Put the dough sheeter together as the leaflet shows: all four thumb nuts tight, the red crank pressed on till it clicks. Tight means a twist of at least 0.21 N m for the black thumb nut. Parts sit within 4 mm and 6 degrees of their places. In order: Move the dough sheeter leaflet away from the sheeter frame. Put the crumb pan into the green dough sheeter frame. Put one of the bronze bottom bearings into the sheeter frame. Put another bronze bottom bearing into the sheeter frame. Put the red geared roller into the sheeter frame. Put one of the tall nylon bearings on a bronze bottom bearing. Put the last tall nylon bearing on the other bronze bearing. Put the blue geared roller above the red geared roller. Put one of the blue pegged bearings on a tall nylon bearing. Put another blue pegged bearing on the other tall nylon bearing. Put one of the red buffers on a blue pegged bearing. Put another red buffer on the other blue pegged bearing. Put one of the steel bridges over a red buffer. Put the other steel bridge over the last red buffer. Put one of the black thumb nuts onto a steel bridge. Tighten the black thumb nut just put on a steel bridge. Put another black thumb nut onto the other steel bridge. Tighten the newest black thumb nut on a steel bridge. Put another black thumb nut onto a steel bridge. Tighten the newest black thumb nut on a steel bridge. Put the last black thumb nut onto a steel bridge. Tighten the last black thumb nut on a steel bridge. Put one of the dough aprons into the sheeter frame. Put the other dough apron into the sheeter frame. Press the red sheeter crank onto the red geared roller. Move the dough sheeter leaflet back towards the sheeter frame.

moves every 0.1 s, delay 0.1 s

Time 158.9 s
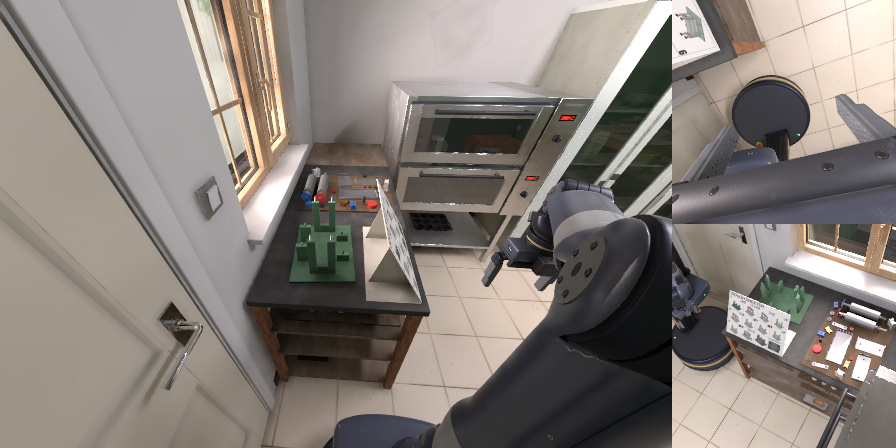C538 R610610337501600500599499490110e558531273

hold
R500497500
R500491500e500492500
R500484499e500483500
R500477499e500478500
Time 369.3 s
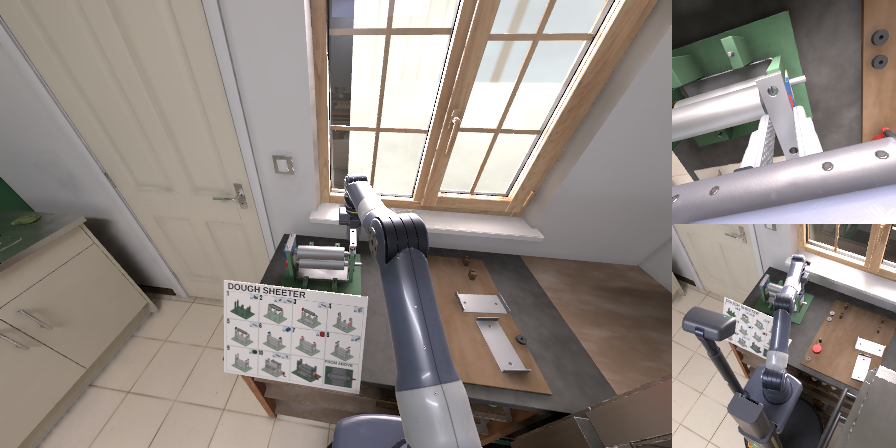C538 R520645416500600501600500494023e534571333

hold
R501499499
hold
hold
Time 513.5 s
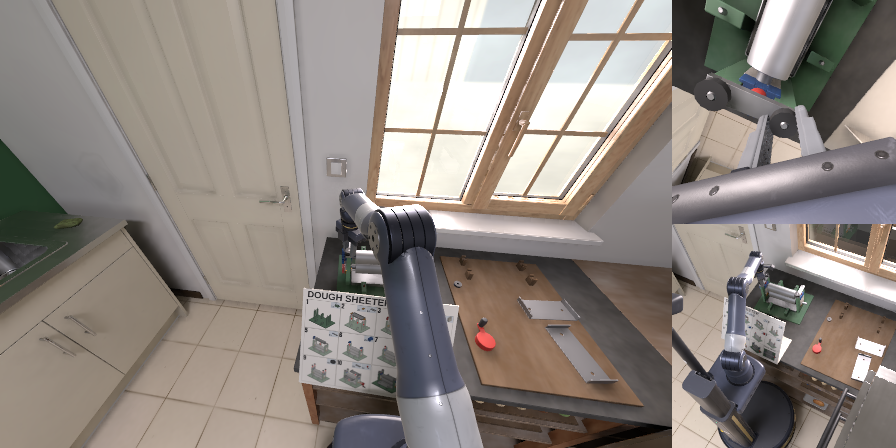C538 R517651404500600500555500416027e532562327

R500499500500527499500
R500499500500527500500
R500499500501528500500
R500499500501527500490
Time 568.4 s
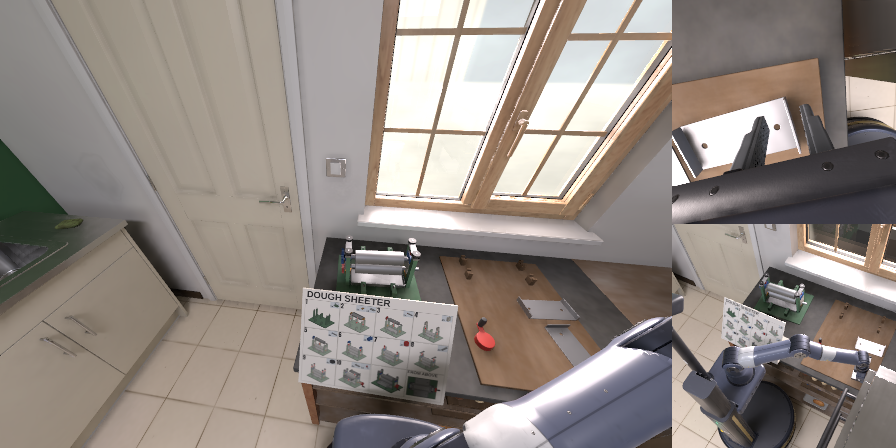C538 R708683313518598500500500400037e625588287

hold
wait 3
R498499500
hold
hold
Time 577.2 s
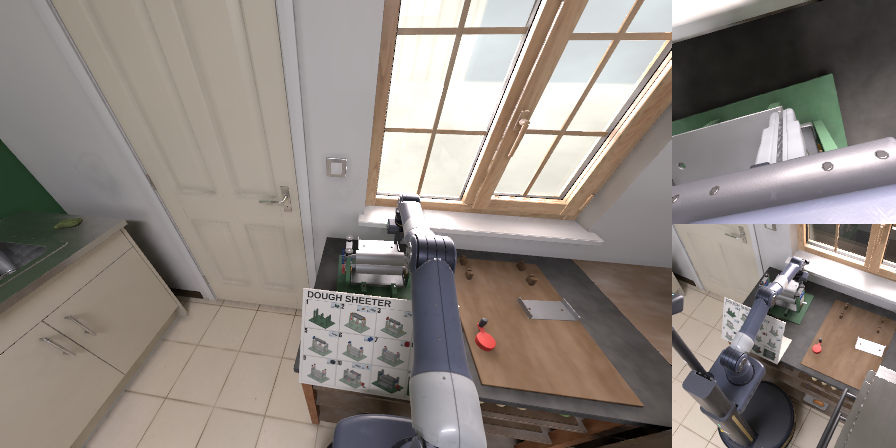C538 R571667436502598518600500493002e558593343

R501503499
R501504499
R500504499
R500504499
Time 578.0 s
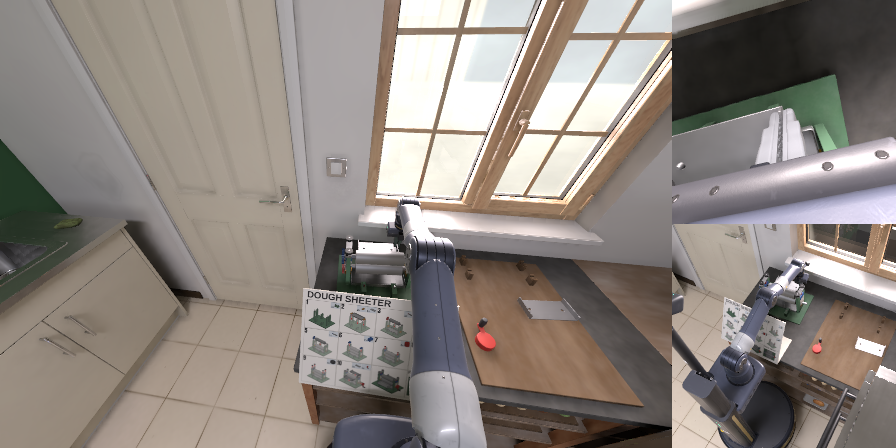C538 R571671436501598518600500494002e558595344

R500504499
R500502499
R500499499
hold
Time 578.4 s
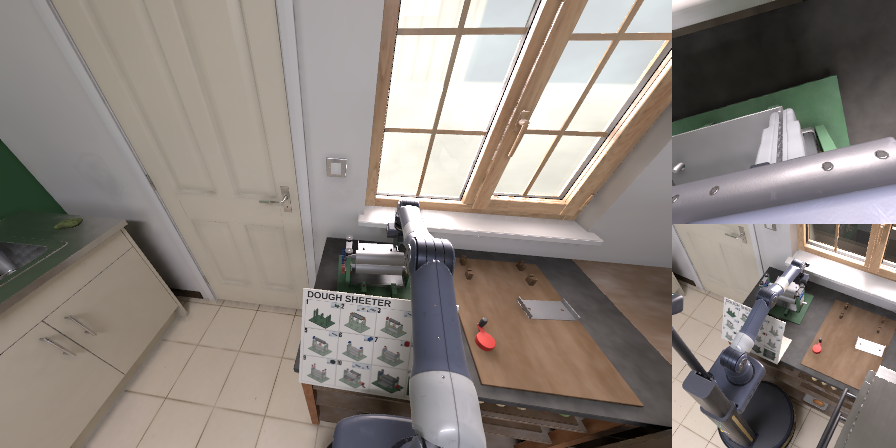C538 R571672436501598518600500494002e559596344

hold
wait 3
R500499499500500500510
R500499499500500500508
hold
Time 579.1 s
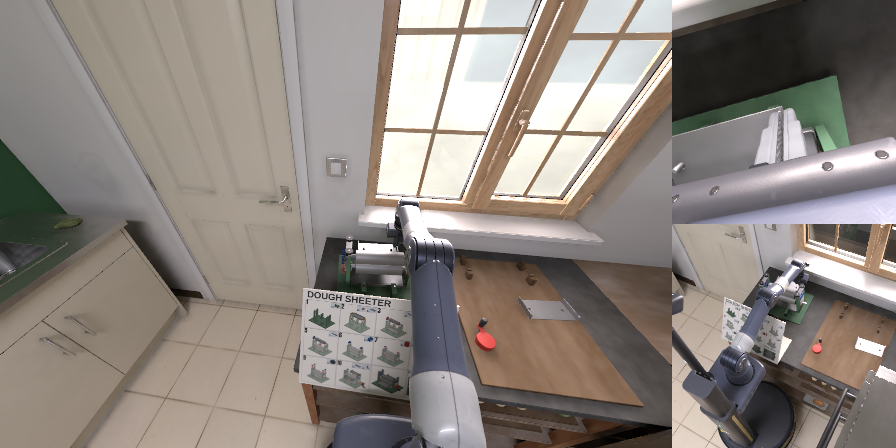C538 R571672436501598518600500494010e558596344

hold
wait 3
R500496499
R500492499
R502485498
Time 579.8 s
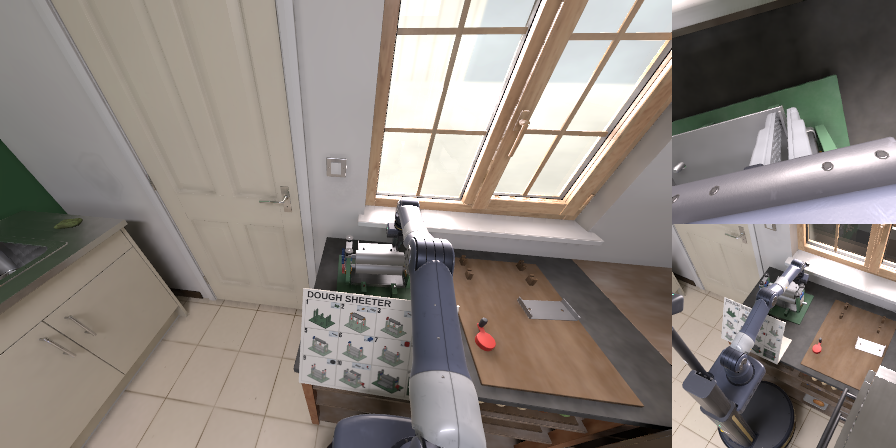C538 R571671436501598517600500494010e558595344

R506478497
R517478495
R529483493
R542493490
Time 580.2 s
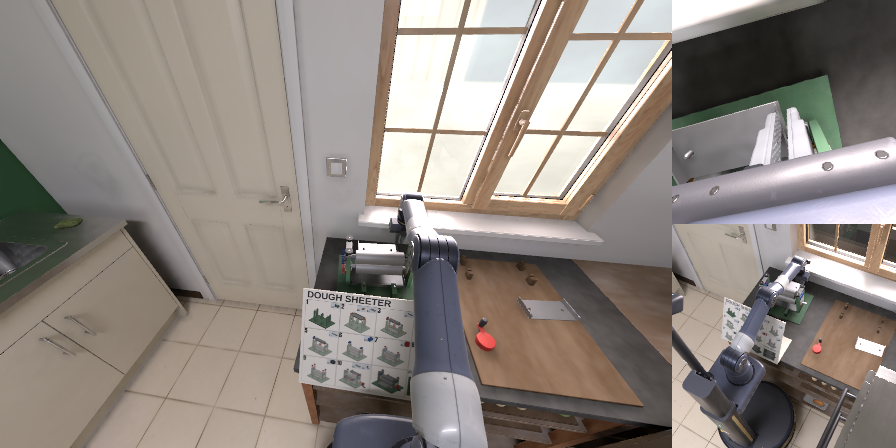C538 R576663435501598518600500494010e562591342

R553502487
R558508483
R560509480
R559510478499499500500
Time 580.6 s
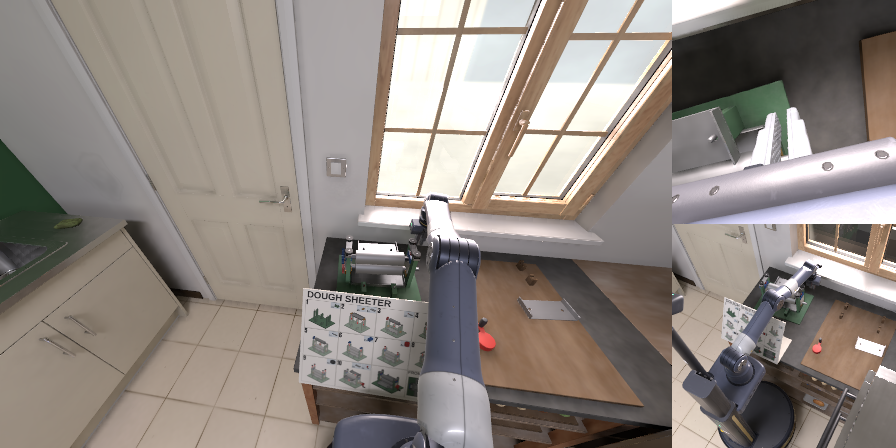C538 R599664429501598517600500494010e574592339

R558510476
R557510474
R555509471
R554509469500500499500
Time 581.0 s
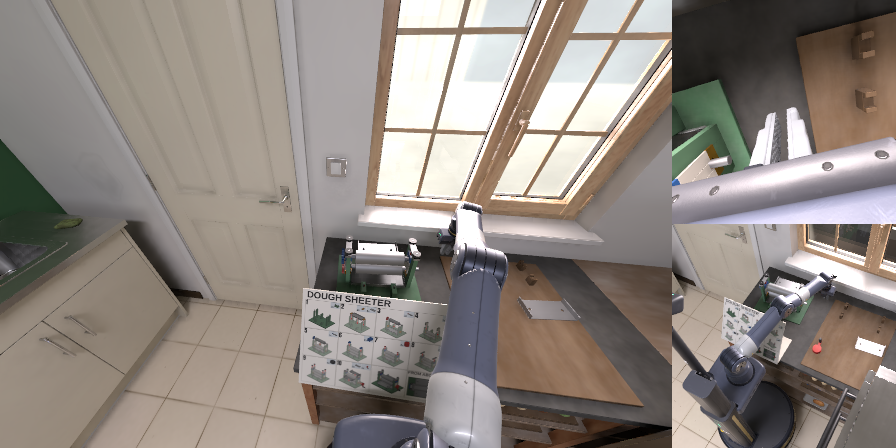C538 R625669419500599516600500495010e587596334

R553510468
R552510465
R550510464500499500500
R549510461
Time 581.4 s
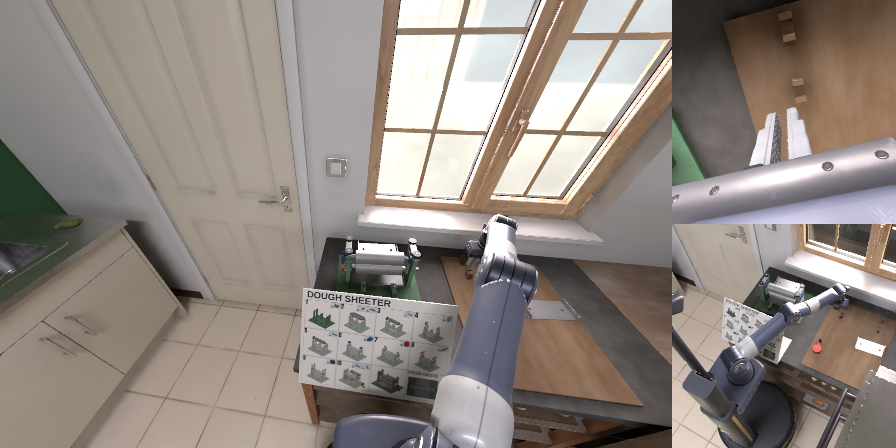C538 R648674404501599516600500495010e600599327

R547510460501500499500
R546509458501500499500
R545509456
R540509458
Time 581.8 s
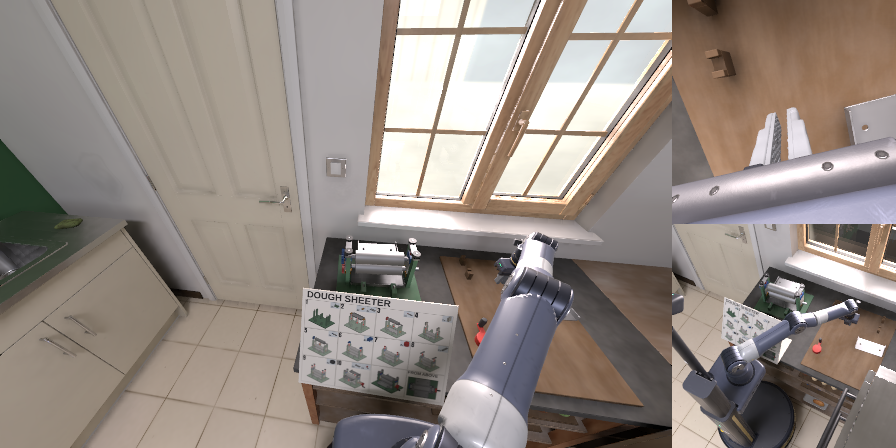C538 R669679387501599517600499496010e610601318

R534508461
R525505470501500499500
R516503479
R508501489
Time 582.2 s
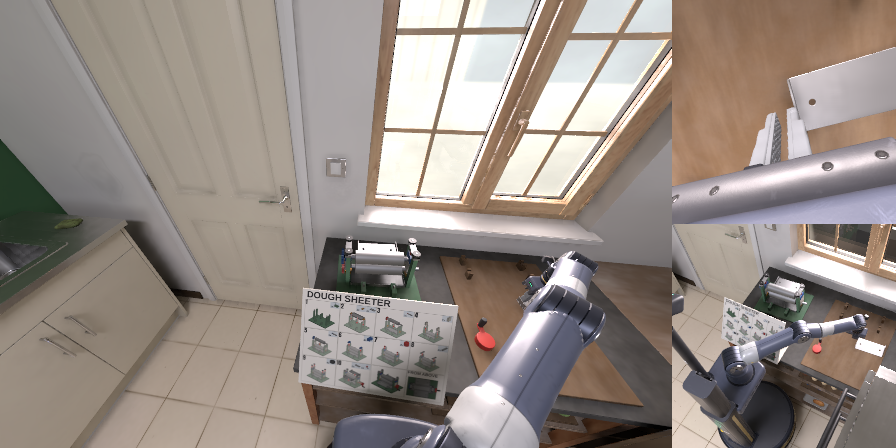C538 R682682372502598518600499496010e617603311

hold
hold
hold
hold
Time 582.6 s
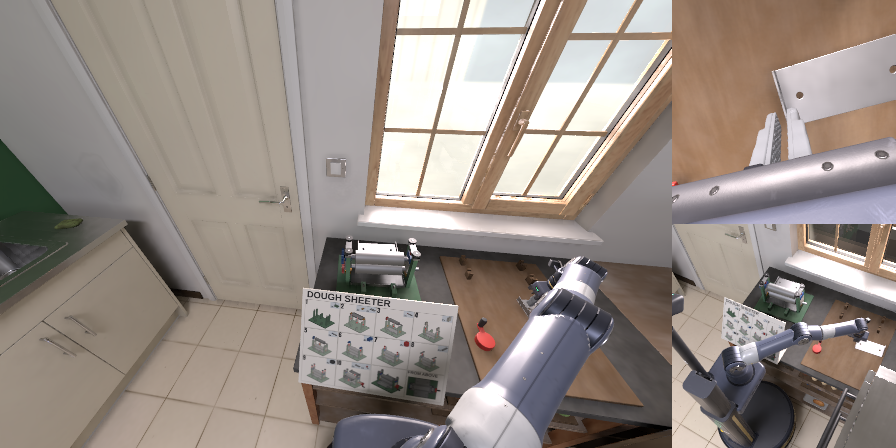C538 R684682370502598518600499496010e617603311

hold
hold
R498499500
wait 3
R499499499500500500509
hold
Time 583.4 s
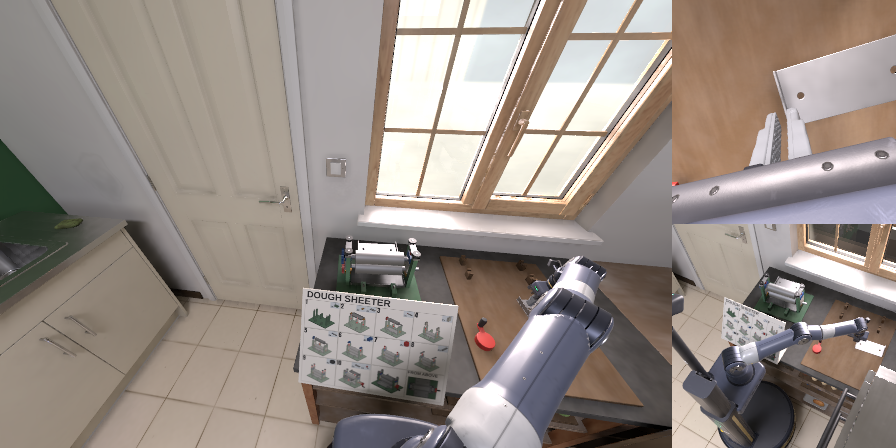C538 R683682371502598518600499496011e617603311

hold
hold
hold
R500503499
R500508499
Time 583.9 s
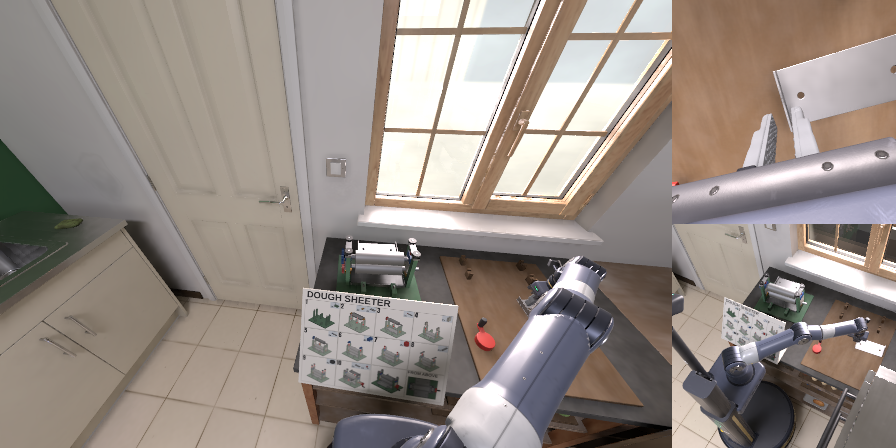C538 R683683371502598518600499496019e617603311

R499513499
R499515499
R500517499
R500515499
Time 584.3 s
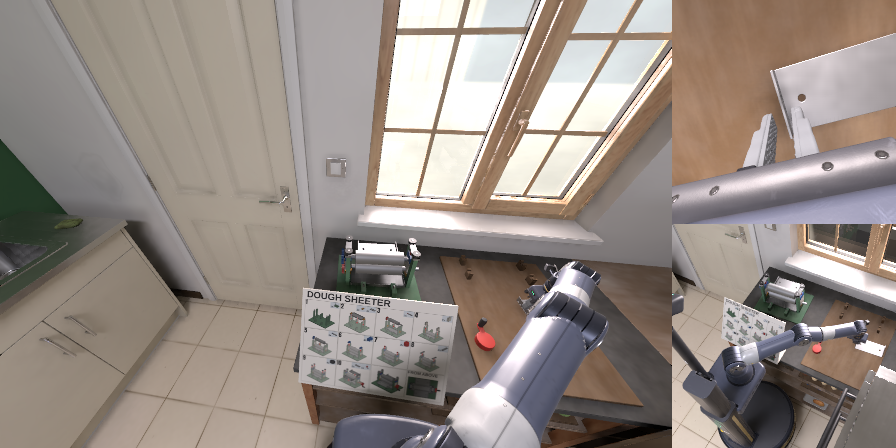C538 R683690370502598518600499496019e618608311

R499511499
R499506499
hold
hold
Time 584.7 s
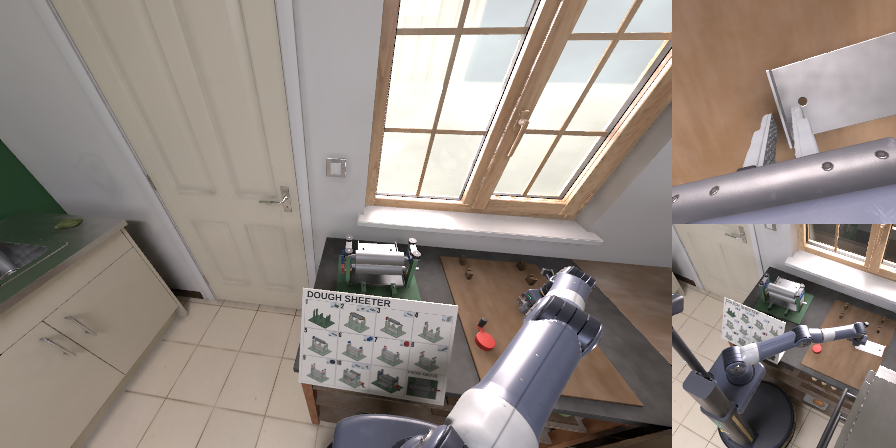C538 R683694370502598518600499496019e618610312

R499498499500500500481
hold
hold
R500499500
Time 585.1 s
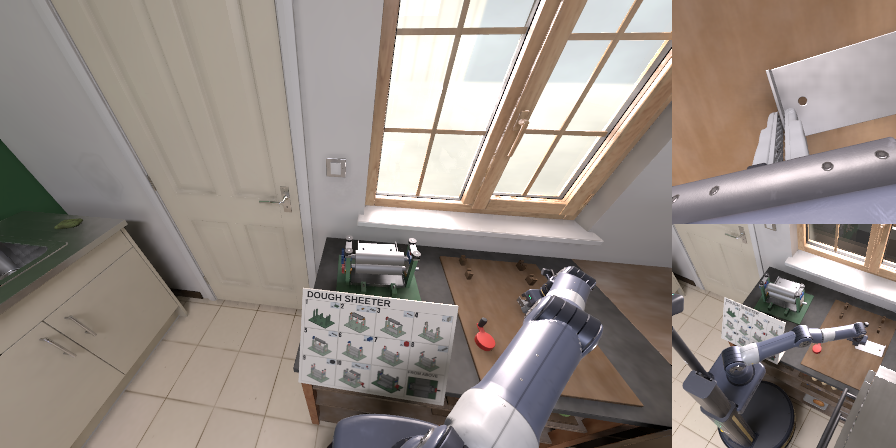C538 R683693370502598518600499496003e618610312

hold
hold
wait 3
R499496499
R499491499
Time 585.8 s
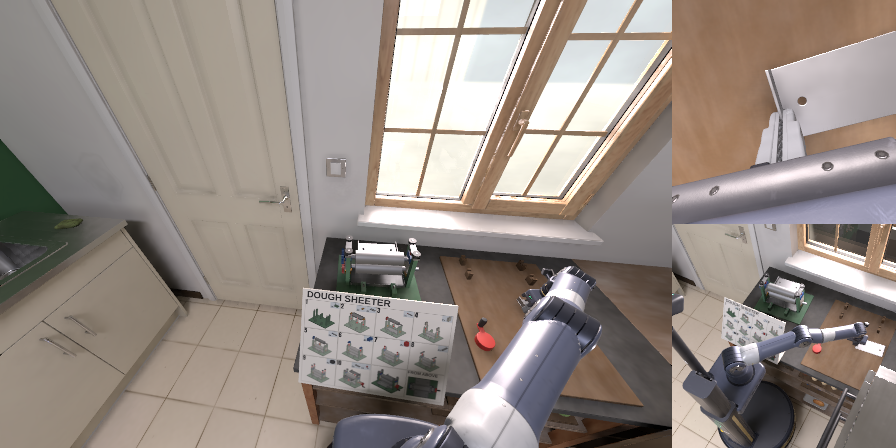C538 R684693370502598518600499496002e618610312

R495481503
R490472509
R479467518500501500500
R468466526499501500500
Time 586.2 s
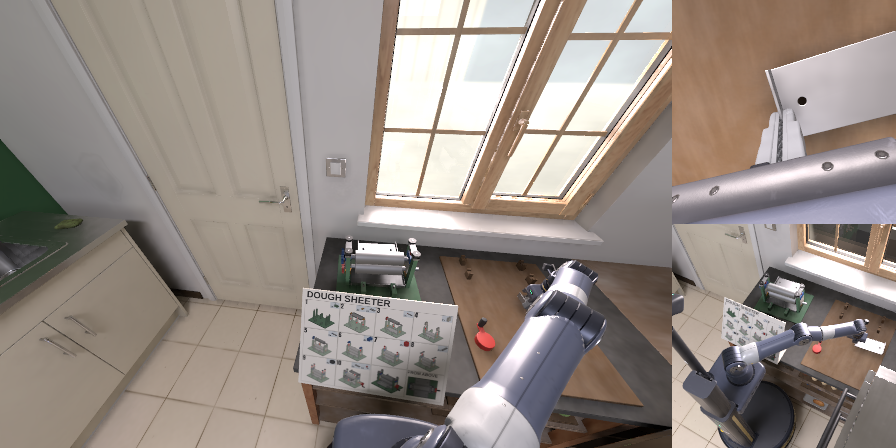C538 R681685373501598518600499496002e615602313

R459467532
R453470534499501500500
R449472533499501500500
R447473532
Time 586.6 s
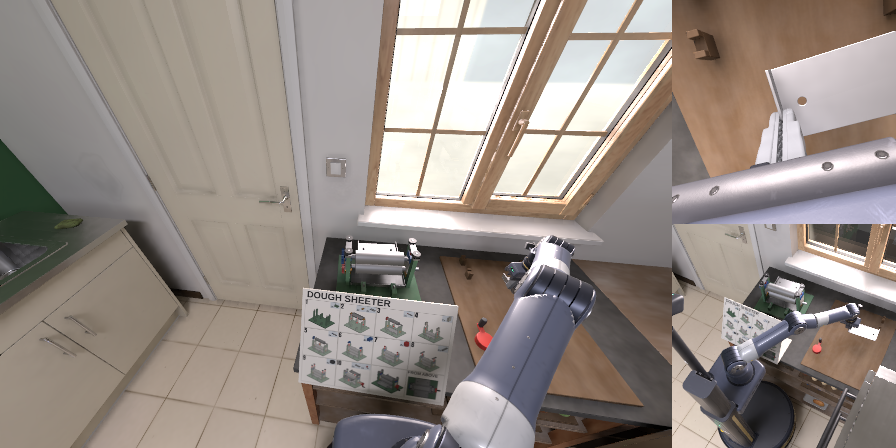C538 R662672387501599516600500494002e603589320

R444473529
R443473526499501500500
R442473523
R441475520
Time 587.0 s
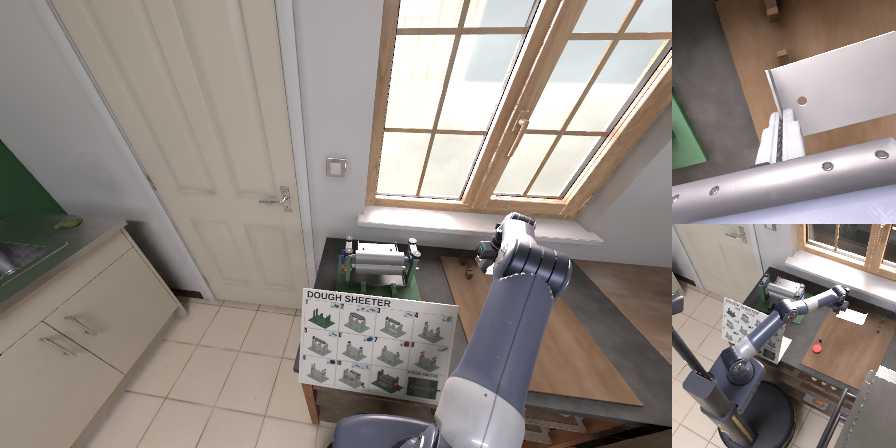C538 R638660400502599515600499493002e589577325

R440475517500500499500
R438475515
R437477510
R436478507
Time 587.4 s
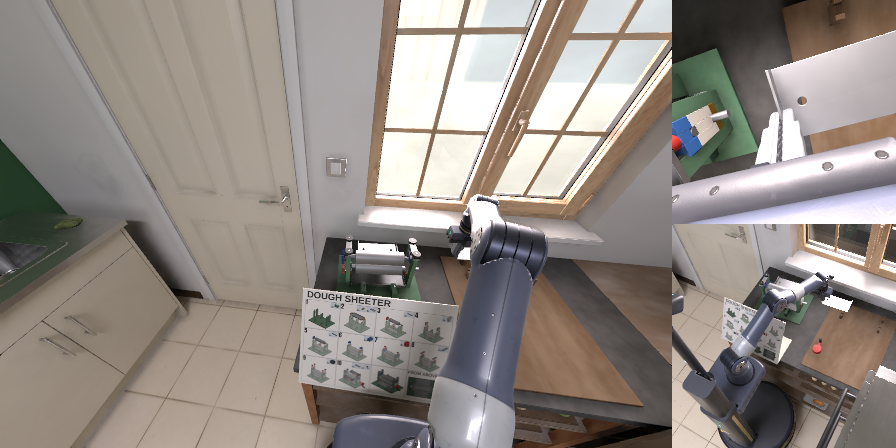C538 R611650407503599515600499493002e574566325

R436479503500500500500
R435480500
R436482496
R435483492
